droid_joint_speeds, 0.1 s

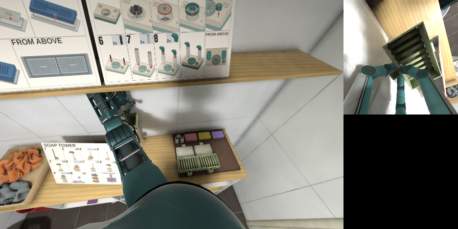R joints -46 61 56 -43 -110 -109, 525 362 1162, 1 1 -100, -73 68 0, 13, tips 0 -19 150, 4 2 151, -18 10 151. Torso joints 800. Base. Head 10 49. Camera 108 13 1692, 65 11 -75, 17 -99 0

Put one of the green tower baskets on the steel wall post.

[0.16, -0.16, 0.35, 0.00, -0.04, -0.25, 1.00, 0.000, 0.000, 0.000, 0.000, 0.000, 0.000, 0.000, 0.000, 0.000, 0.000, 0.000, 0.000, 0.00, 0.00, 0.00]
